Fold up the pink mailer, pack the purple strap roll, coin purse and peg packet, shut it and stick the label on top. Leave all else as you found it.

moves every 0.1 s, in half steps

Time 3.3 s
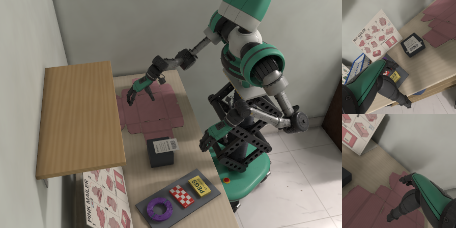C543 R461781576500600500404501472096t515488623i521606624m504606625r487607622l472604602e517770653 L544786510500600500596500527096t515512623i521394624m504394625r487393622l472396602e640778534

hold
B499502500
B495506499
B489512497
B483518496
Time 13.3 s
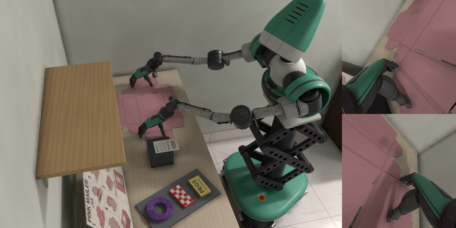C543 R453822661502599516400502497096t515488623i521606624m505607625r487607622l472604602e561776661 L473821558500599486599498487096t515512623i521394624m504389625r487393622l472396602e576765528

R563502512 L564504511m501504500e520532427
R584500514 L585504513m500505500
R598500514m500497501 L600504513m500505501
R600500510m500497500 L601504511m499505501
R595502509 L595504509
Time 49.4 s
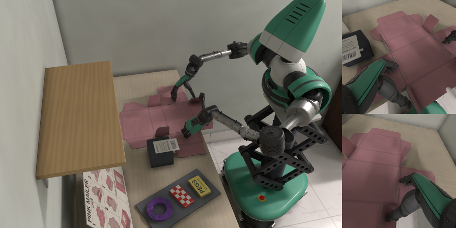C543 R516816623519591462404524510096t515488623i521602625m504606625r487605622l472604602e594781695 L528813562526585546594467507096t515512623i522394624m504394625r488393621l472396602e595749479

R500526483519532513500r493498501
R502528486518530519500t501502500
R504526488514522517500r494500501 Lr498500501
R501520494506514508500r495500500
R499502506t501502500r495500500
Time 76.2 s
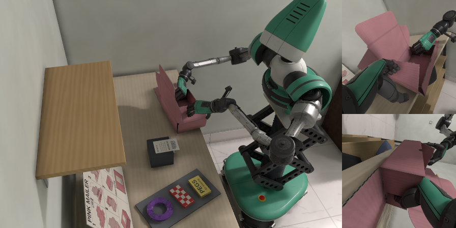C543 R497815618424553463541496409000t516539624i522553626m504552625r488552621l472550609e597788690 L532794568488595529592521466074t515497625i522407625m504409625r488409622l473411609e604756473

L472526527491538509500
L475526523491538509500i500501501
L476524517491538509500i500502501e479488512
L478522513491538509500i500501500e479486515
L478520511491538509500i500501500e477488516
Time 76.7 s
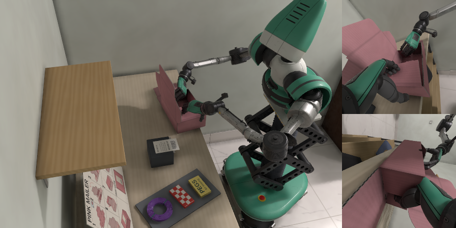C543 R497815618424553463541496409000t516539624i522553626m504552625r488552621l472550609e597788690 L526800573490596525571524434073t515497625i521409626m504410625r488409622l473410609e598754477

L479518508491538509500i500501500
L479516508492538506500
L478512503493538507500m500498501
L482512503496538508500
L488510501496524505500
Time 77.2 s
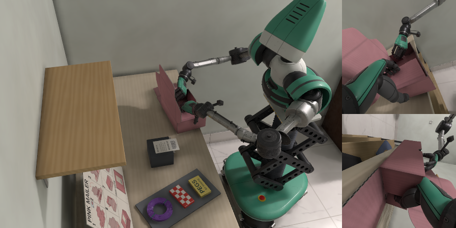C543 R497815618424553463541496409000t516540624i522553626m504552625r488552621l472550609e597788690 L522802574491597523547524415073t515497625i521409626m504409625r488409622l473410609e594756481

L494506502498510501500
hold
hold
L483508504496508501500t500498500i500502500m500502500r500502500l499500500
L474514509492512499500t500496500i500501500m500501500r500505500l499502500
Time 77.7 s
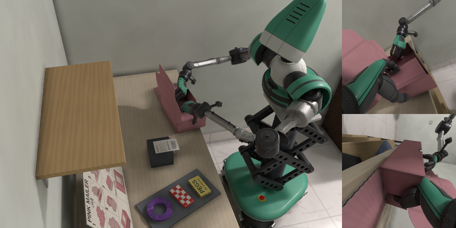C543 R497815618424553463541496409000t516539624i522553626m504552625r488552621l472550609e597789690 L520803574491597521540523411072t515497625i521410626m504410625r488410622l473411609e592757483

L477522509484510494500t500484500i500507500m500504500
L487528506476504490500t501477499i500511500m500506500r500504500l499501500
L492528503470500489500t502469495i499517499m500511499r500504500l499500499
L496526501471500491500t502466492i499517498m500511498l499499499
L495524503474500491500l499498498e476476532
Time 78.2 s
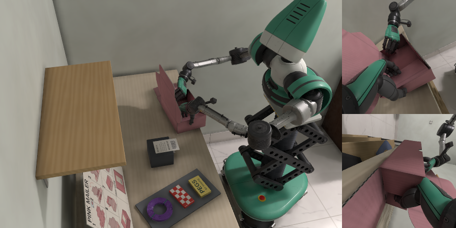C543 R497815618424553463541496409000t516539624i522553626m504552625r488552621l472550609e597789690 L519809573499600501539501408042t517480624i520425625m504421624r488416622l473418611e585754491

L496524505480500492500t502468491i500516497m500511499r500507500l499503498e479480529
L496526508483500493500t501477494i500511498m500508500r500511500l500508498
L496526505487500495500t500482496i500508499r500510500l500509499
L496522505490500497500t500488498i500501500m500500501l500505500
L498520504493500497500t500487498i500498501
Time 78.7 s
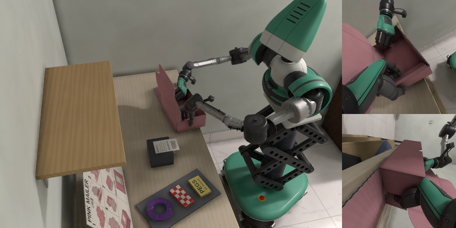C543 R497815618424553463541496409000t516539624i522553626m504552625r488552621l472550609e597788690 L519812572504599488539487409030t516476623i520433624m504429624r488427622l472426609e582750496

L498520501t500489498
L499520498t501480495i500506499m500505499r500504500l500503500
L500518497t503470490i500513497m500508498r500505500l500505500
L500514497t503469489i500515496m500509498
L499512498503500500500t504470488i500514496m500507498r500504500l500504500
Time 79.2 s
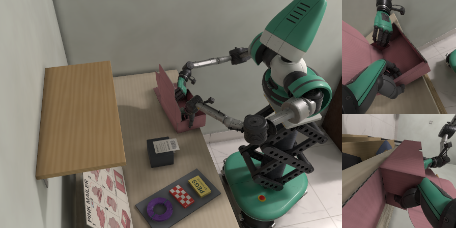C543 R497815618424553463541496409000t516539624i522553626m504552625r488552621l472550609e597788690 L519815571504599487539486409022t515470623i521434624m504432624r488432622l472430609e582751496

L500514497506500501500i500515496m500508498r500504500l500503500
L501512494506500501500t504471488m500509498r500505498l500503500
L501508494508500501500r500506498
L501506492508500501500
L501504492510500503500
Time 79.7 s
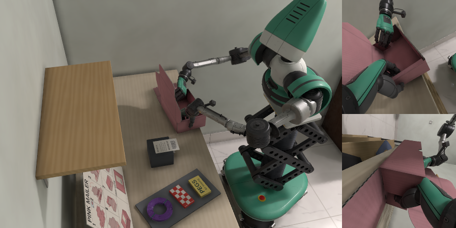C543 R497815618424553463541496409000t516539624i522553626m504552625r488552621l472550609e597788690 L520815569502600493539493408014t516464621i521436624m504435624r488435621l472434609e584753493

L501502494512500504500t503474490i499517495m500510497l500503500
L498502497512498504500i499517495m500510497r500504499
L498500501510498503500i499516495m500509497r500504499l500504500
L498498504t503479491i499515494m501509497r500502500l500504500
L496496505t503478491
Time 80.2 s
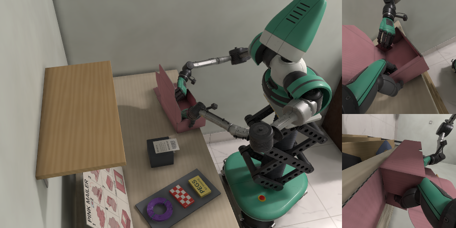C543 R497815618424553463541496409000t516539624i522553626m504552625r488552621l472550609e597788690 L520815568500600499539500408004t516460621i520441624m504440624r488439621l472438609e587755489

L496494505i500515494r500502500l500503500
L495494503t503477490i500516494m500509496r500503499l501503499
L497494502
hold
L497496502
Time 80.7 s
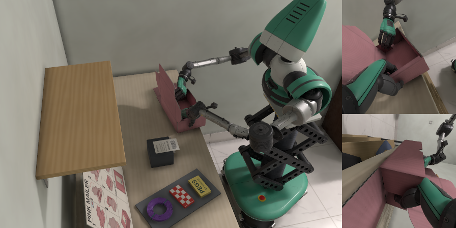C543 R497815618424553463541496409000t516539624i522553626m504552625r488552621l472550609e597788690 L520814569500600500539500408004t516460622i520442624m504441624r487439621l472440609e587754489

hold
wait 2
R499514498t500508497i499495498m500499499 L497502502
R497508500t499500500i500499500m500499500 L497504502m500509495r501503499l500501500
R494504509t500499500i500501500m500501500r500501500l500501500 L497504502
R492498520t500499500i500502500m500502500r500502500l500502500 L497504502
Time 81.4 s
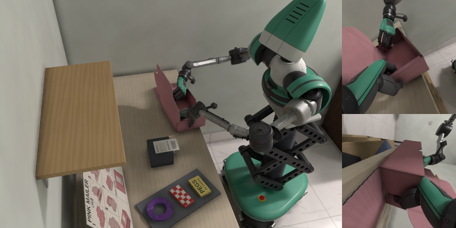C543 R497815618424553462542495409001t515537624i521554626m504552625r488552621l472550609e597788690 L520814569500600500539500408004t516460622i520442624m504441624r488440620l472440609e587755489

R499476533t501498500i500502500m500503500r500503500l500503500
R509448540t501501500i500500499m500500499r500501500l500501500 L500502500500500500500
R513420532t500496500i500506500m500506500r500506500l499506500
R516412518500502500500t499490500i500513500m500512500r500508500l500513500e505458535 L499500496
R512436514496510491500t499484500i500516500m500516501r500514500l500521500e505460531 L490500483500508500500t503478490m501510495l500502500
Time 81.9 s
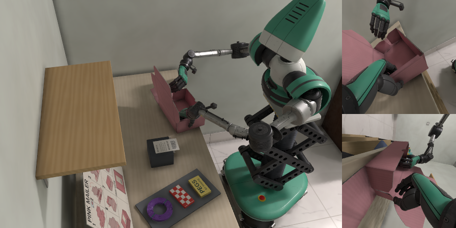C543 R498801626423551462542495409011t516533624i521560626m504559624r488558621l472557609e600782696 L520814569500600500539500408004t516460622i520441625m504441624r488440620l472440609e587755489

R507470517493520480500t500481501i500518500m500518501r500516501l500519501 L480500468500516500500
R502488523490526475500t500480500i500517499m500518500r500519501l500520501 L473500462500520500500t503477490i500518493m501511495
R503490525491528474500t500480500i500518500m500519500r500521500l500519500 L473502462500522500500
R504490527491528474500i500514500m500515500r500517500l501515498 L473500462500522500500l500502500
R505492524491528474500t500493500r500512499 L472500461500522500500t501476490i500520492m501512495
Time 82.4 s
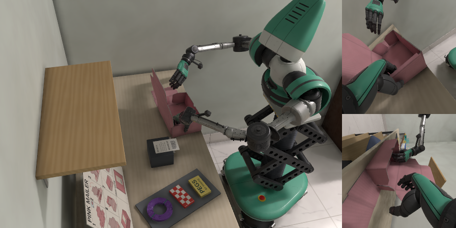C543 R500796633429566475517482403070t515504624i521589626m504588625r488588622l472590609e602774702 L513814559500600500521500402003t517459622i520440625m504442624r488442620l472443609e586757491

R503492525490528475500l501503499 L472500464500520500500
R502492523491530474500r500502500 L474500467501520502500
R500492524493528476500 L484502477512514506500t500476488i497519492l500502500e501506504
R499492526493528476500 L495502486526506509500
R497496527491528474500e502454516 L502502489531500510500
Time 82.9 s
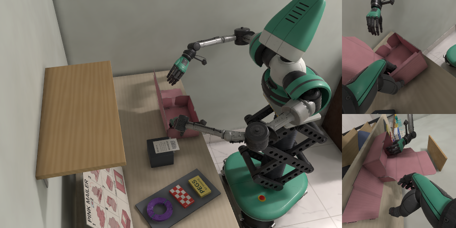C543 R500795640440579486488474404072t515503624i521591626m504590625r488591622l473593608e604764707 L509814553496599511509512401003t518459623i522441626m505442625r488442620l472444610e585759494

R496500525491528474500e498454514 L503502493534498510500t499476488l502501499
R494502526491528474500e495456511 L501502494534500510500
R492504527491528474500e493458507 L502502496531500510500t498478490i498521491m499512493
R491504526491528474500e492460506 L502500496520500508500
R490506524490528475500e488474501 L502500499
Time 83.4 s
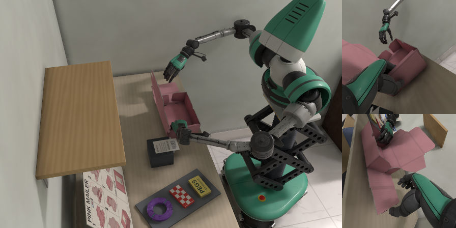C543 R499796646455589492462473412072t515503624i521591626m504590625r488591622l472593608e602753709 L509814553489594533507534406002t518458622i523440626m503442624r488442620l473444609e591767490

R489508525490530475500e489492498
R487510526493530476500e487506495
R487512524491528474500e485514493
R486510522491528474500 Lt497479490i497521490m502512493l502502499
R486512522491528474500
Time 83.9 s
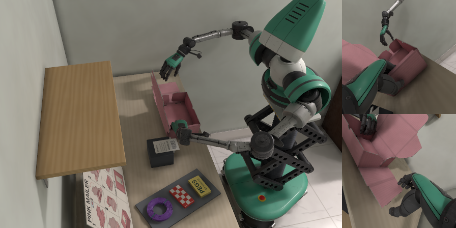C543 R496799652477597494433480428072t515503624i521591626m504590625r488591622l472593608e599754708 L509814553489594533507534406003t518459622i523440626m503442624r488442620l473444609e591767489

R486512522493528476500
R486514522493528476500 Lt496479490l501500500
R486514525491528474500
R486514525491528474500
R486514525491528474500
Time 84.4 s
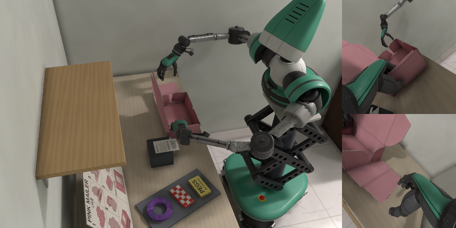C543 R493803658497599490415492448072t515503624i521591626m504590625r488591622l472593608e594761704 L509814553489594533507534406003t518459622i522440626m504442624r488442620l474443609e591767490

R486514522493528476500
R488512521494526477500
R492508513495518486500
R497502507498508494500
hold
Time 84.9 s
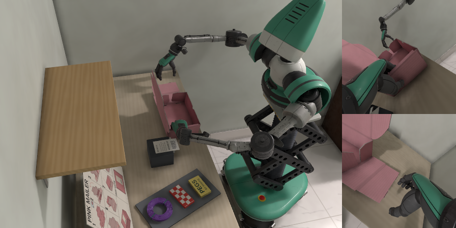C543 R492805661509598485408503462072t515503624i521591626m504590625r488591622l472593608e590764701 L509814553489594533507534406003t518459622i522440626m504442624r488442620l474443609e591767489

hold
hold
hold
hold
R503496500 L504498499
hold
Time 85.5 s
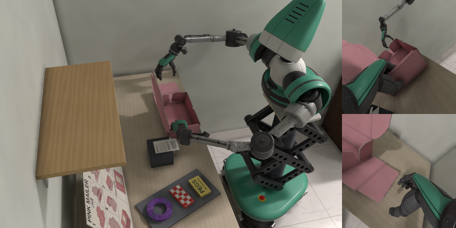C543 R492805661509599485408503462072t515503624i521591626m504590625r488591622l472593608e590764701 L509814553489594533507534406003t518459622i522440626m504442624r488442620l474443609e591768489

hold
hold
R511520502499504498500 Li497521490m501513492l500501499
R522540507498510497500
R529554506497512495500
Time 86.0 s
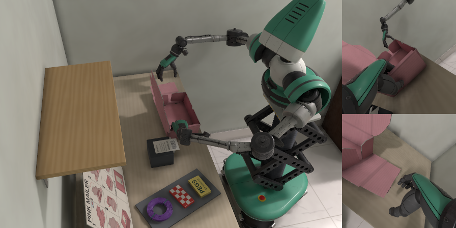C543 R494809662510598485407504464072t515503624i521591626m504590625r488591622l472593608e592763703 L509814553489594533507534406002t516459622i516441625m505443624r488442620l474444608e592768489

R528548502494512495500 Ll499499501
R523536481489506495500
R518516463483498497500 L501500502499500498500
R509490457482492498500 L500498503488500496500
R505468462480486499500 L500498507474500494500i504521491l500502500
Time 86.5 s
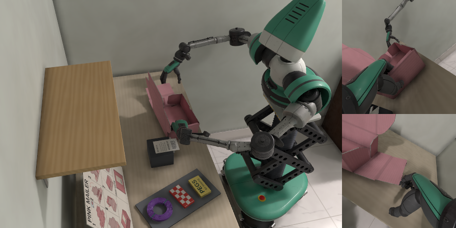C543 R499815657512596474406503467072t515503624i520591626m504590625r488591622l472593608e596764704 L509814553490595530508531405003t516460622i516441625m505443623r488442620l473443609e591767489

R505456465486484500500 L500500510464500491500
R505454465492482503500 L500500510463500489500
R503450463499482506500i502500499 L500502510463500489500t496477490m500511494
R505452462499482506500 L500502510461500491500
R507456461499482506500 L499504508461502491500t495475488i499519491m499509495e469460539
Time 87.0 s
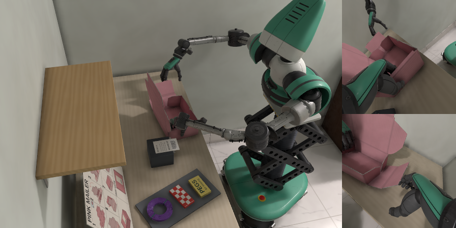C543 R500805649514594470410499456072t515503624i521590625m504590625r488591622l472593608e593765703 L509814553497600503510503401003t518461623i521442625m506445622r488442620l473445609e584758495

R506462457499480506500 L499504506464502491500
R506464454497480507500i500501500 L500504503477500495500
R506466449497480507500 Lt495472487i499517492
R509468433499474508500i500502501
R509474420496468512500
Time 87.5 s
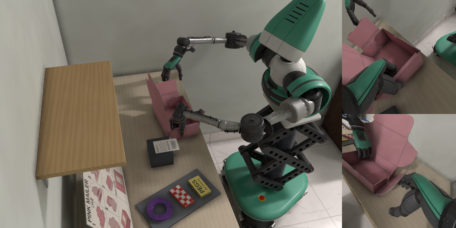C543 R502795638513595470419493441072t515503624i521590625m504590625r488591622l472593608e589767699 L509814554503599483510483402003t518463624i522443624m504447621r488442620l473445609e580753500

R510488421494464516500
R507504434492466520500
R503514446494464519500 Lt494471486
R502518454499464516500i500501499
R498520460502462513500
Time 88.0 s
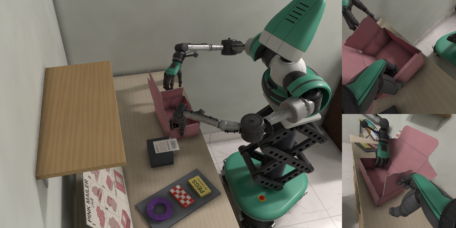C543 R504795620508595470446479419072t515503624i521590626m504590625r488591622l472593608e583775692 L509814554503598483510483402003t518463624i523444624m504447621r488442620l473445609e580753500

R496524463502462513500
R494526467501462512500 L500504500500502500500
R493524473503462510500i501504500
R491522477504462512500 Lt494470485i497516493m501506497
R491520480504462512500i501503500
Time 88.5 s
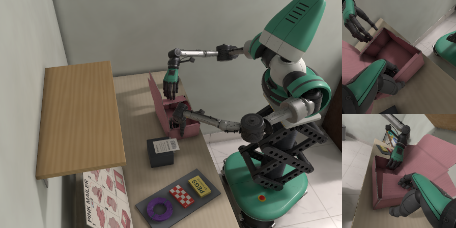C543 R502800612507596474478476405072t515503624i521591625m504590625r488591622l472593608e575778682 L509814554502598483510483402003t518463624i522444624m504447621r488442620l473445609e580753500

R489518481503462510500
R487514485503462510500i500499500m501502500
R486514488503462510500m501503500
R486512490501464509500
R491508494501476504500
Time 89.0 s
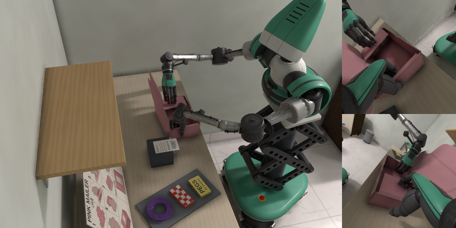C543 R500803609506597476509476403073t515503624i521591625m504590625r488591622l472593608e566777671 L509814554502598483509483402003t517463624i519443624m504446622r488442620l473445609e580753500

Rm500502501
R500502500 Lt494471486
hold
hold
R488508484504488502500i500498500r500497500l500498501
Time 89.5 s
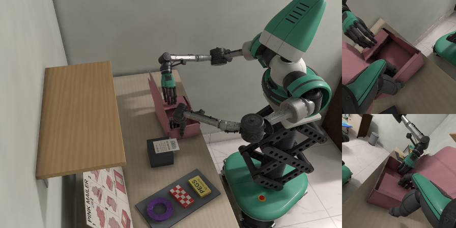C543 R499804608506597477517476404074t515503624i521591625m504592625r488591622l472593608e565776669 L509814554502598483509483402003t517463624i519443624m504446622r488442620l473445609e580753500

R481514469508478504500t500508500i499494500m500498500r500495500l500495501
R482520468517482507500t501521500i499488501m500494500r500495500
R491526484526492509500t501525498i499487500m500492499r500496500l500496500
R498526497529498509500t502531494i500482499m500488499r500495500l500496500 Lt494471486i501517493m501506498
R500526497529500509500t502533492i500482498m500490499
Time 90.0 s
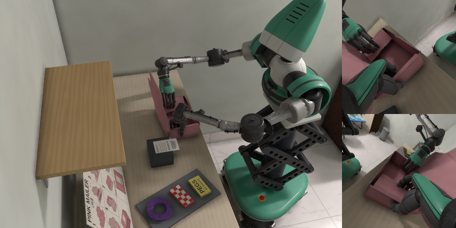C543 R496808605502600492528492404050t516517624i521580626m504584624r488585622l473586609e560773662 L509814554502598483509483402003t517463624i520443624m504446622r488442620l473445609e580753500

R501524494525500507500t502532491i500482497m500490499r500496500l500497500
R501524492519500506500t502525493i500486497m500490499r500493500l500493500 Lt493471485i498515493m500505498
R501524492516500506500t501514497i500494499m500495500r500490500l500490500
R501522494513500505500t500507499i500501500m500500501
R499520496510500503500t500503500i500506501m500503501 Lt494469484m500504498
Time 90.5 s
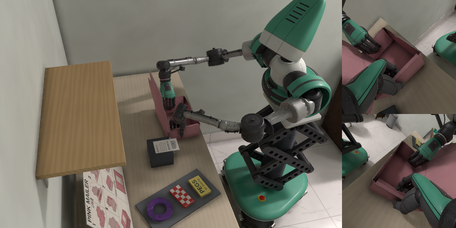C543 R496813606496599511528511405030t516525623i521567624m504572624r488574622l473575609e560772661 L509814553502598483510482402004t516464624i522444624m505447622r488442620l473445609e580753500

R499518498506500501500t500505499i500505501
R498516501t501511498i500498500m499500500
R498516504t502520495i500491498m500497499
R497516507t503527491i499486497m500494498
R499514506t503526491
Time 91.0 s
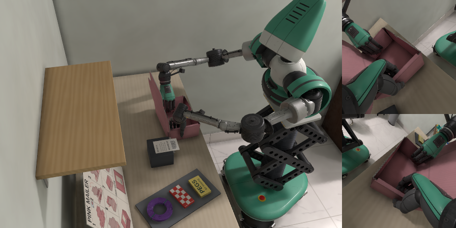C543 R495816607495599514528514405024t516530622i521567624m504572624r488572622l473574609e560773661 L509814553502598483510482402004t516463624i522444624m505446622r488442620l473445609e580753500

R500510503497500500500t503528490i499485497m500491499r500495500l500496500
R500508500496500498500t503524491i500487497r500493500l500494500 Lt494470485
R500508503493500497500t503524491i500485496m500493500r500493500l500493500
R498506504490500497500t503525490i500484495m500494499r500494500l500494500
R498502504489500495500t503524490i500485495m500494499r500495500l500495500
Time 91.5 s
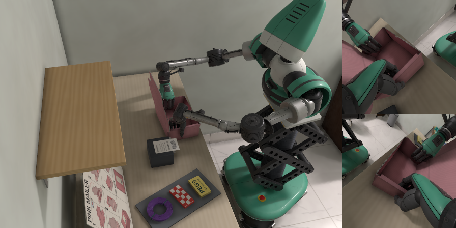C543 R495816609496599510528511405007t516539620i520560623m504562623r488565622l472567609e560773662 L509814553502598483510482402004t516463624i522444624m505446622r488442620l473445609e580753500

R498498501489500495500i500486496m500495499r500496500l500496500e499496506
R500498500487500495500t503521491i499485495m500495499r500496500l500496500
R498500501487500495500t503522490i499484494m500494498l500497500
R498498501490500497500t503523490i499483494m500493498r500494498l500497500
R499496498i500483493m500492497r501493497l500497500
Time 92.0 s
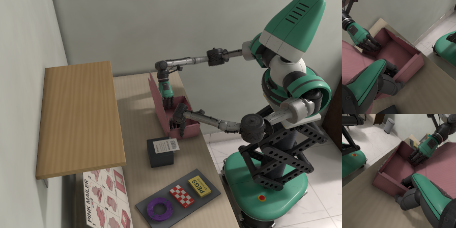C543 R494816610500600501528501404004t516541621i521559624m504560624r487561622l472561609e560773663 L509814553502598483510483402004t516463624i522444624m505446622r488442620l473445609e580753500

R499494498t503523490i499482493
R499494498t503524489r501495498
R499492498l501498499
R499492498
R499492498
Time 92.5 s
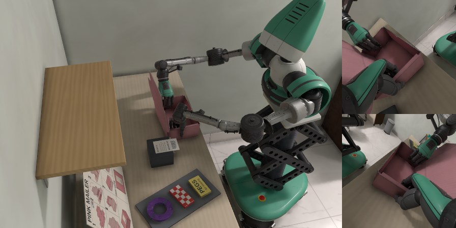C543 R494815610500600501529501404004t516540622i519558625m503559624r488560622l472560609e560772663 L509814553502598483510483402004t516463624i522443624m505446622r488442620l473445609e580753500

hold
Lt494469485m500504499
hold
Rm501492496l500499500
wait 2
R502502499492502516500t502518493i501487495m501493497r500497499 L504506502502498513500t493475489i499513495m500503499r500499501
R503504500486502529500t502514495i501490496m501495497 L507508503502494528500t492479491i499510496m500502499
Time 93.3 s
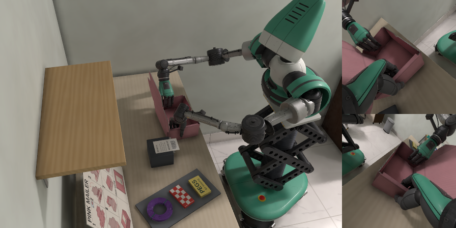C543 R494815610494600498528500404004t515539622i520558625m504559624r488560622l472560609e561773664 L509814553497599483512484402004t516463624i522443624m504446623r488442620l473445609e581753498

R506506501482502537500t502511497m500496498r500498499 L510510500504492537500t493482493i499508497m500501500
R504506502483502539500t501509497i500492497l500499500 L510512500504492537500t494484494i499507498m501500500
R504510502483502539500t501508498i500494498m500497499 L509514499505490535500t497485495l500499500e537500449
R502512503483502539500t501509497i500495498m500498499r500499500 L507514500505490535500t498486495i500506498
R502514503482502537500t501509497i500496499 L506514498507492537500t500487496m500501500r499500500
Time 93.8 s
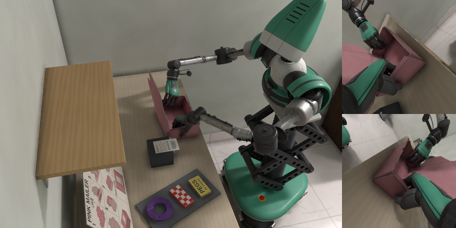C543 R494816610461591484528495404005t516537623i521557624m504559623r488560622l472560609e574780678 L510815553468593485525493403005t511463624i521443624m505444624r488441621l473444609e590752484

R501516504482502537500t501510497i500495499m500497499 L506516498505492535500t501488496i500506498
R501518504484502536500 L507516500505492535500
R500520503484502536500i500495499 L507518500504490537500t503489496i499505498
R500522503488502528500t501509497 L507518500504492537500t504489497m500503499l500501500
R500524503494502519500 L506518501505492535500
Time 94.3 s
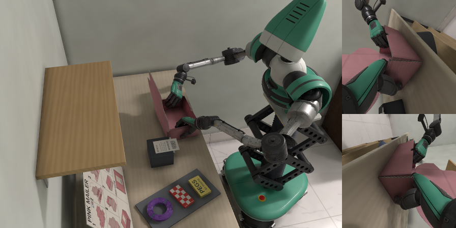C543 R494817610438574474528490405005t515537623i521557625m504559623r488560622l472561610e586786685 L510816553441579485532505405005t509463623i521444624m505443625r487441621l471442610e599758477

R500528503498502514500t502509497i500496498l501498499 L506518501502494528500t507490497i500504499m500503498
R500534503495500513500t501511496i499495498m500499500r500497499 L504522499499496520500t508489497i500503499l501504499
L503526500496498515500i500502500
R498536504497498510500t501508497i499497499r500498499l500499500 L502532499495500513500t506487496i500503499m499502500l501504499
Rt501503500i500499500m500499500r500499500 L502534499l501503499
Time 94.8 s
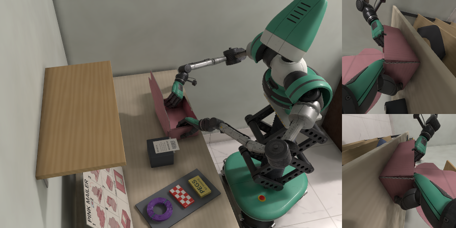C543 R494817610435571475527491404006t515537623i521557625m504559624r487560622l472561609e588786686 L511816554432571483534510406006t511464624i521445624m504443624r487441621l472441610e603766477

R497538502497498510500t501499500i501500500m500500499r500501500l500501500 Lt504490497m500501500
Rt501498500i501501500m500501500r500501500l500501500 Lt501497499i500501500l500501500
Rt500498500i500502500m500502500r500502500l500502500 L503534498496502512500t500501500i500499500m501500499r500499500l499500500
Rt500498500i500503500m500503500r500503500l500503500 Lt501501500i500498500m500499499r500498500l500499500
Rt500494500i500507500m500506500r500507500l500507500 Lt501501500i500497500m500497500r500497500l500498500
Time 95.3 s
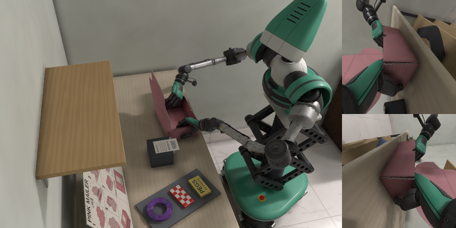C543 R494818609434571475526490404012t515534623i521560625m504562624r487563622l472564610e588787686 L511817554433572483534510407009t510467624i521443624m505442624r487440621l471440610e603767477

Rt500493500i500507500l500507500 Lt501502500i500497500m500496500r500497500l501498500
Rt500494501i500506500m500504501 Lt502506500i500494501m500493501r500494500l501494499
Rt500496501l500502500 Lt504508500i500493501m500494501l500491499
Rm500501501 Lt504506500i500493501m500495501r500496501l500491499
Lt503502500l500495500
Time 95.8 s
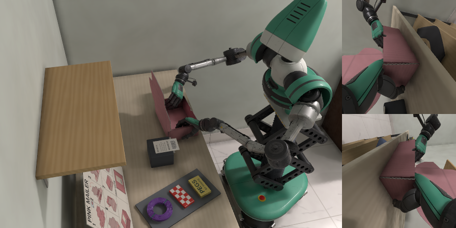C543 R494818609434571475526490404025t515527624i521567625m504567625r487568622l472570610e588787686 L511817554433572483534510407025t514474624i521435625m505434625r487433621l472430609e603767477

Lm500498500
Li500499500
R500528503 L499524496l500501500
R500516503 L499514496
R498504504 L499502496
R498492504 L499490496
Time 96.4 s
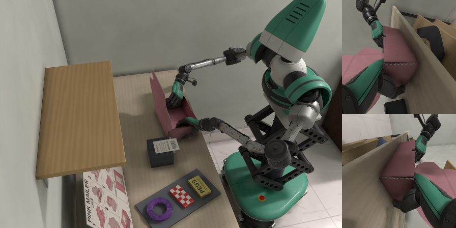C543 R494817610434571475527491404025t515526624i521567625m504567625r487568622l472570610e588787686 L511816554432571483534509406026t515473624i521433625m505433625r487433622l472430610e604767477

R500488503 L499486496
hold
hold
hold
hold
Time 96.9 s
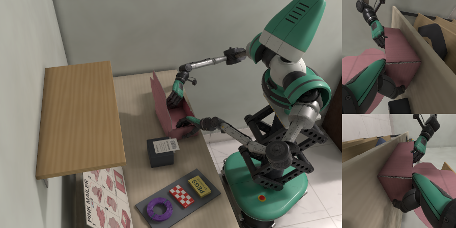C543 R494815610432568473528490405025t515526624i521567625m504567625r487568622l472570610e589787687 L511814554429568482533510406026t515473624i521433625m505433625r487433622l472430610e605767476

L500500500
L500500500
R500502500
hold
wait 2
R499466496505500487500t500498500i500503500m500503500r500501499l500502500 L497464500501500484500t500507500i500493500m499494500r500493500l500494500
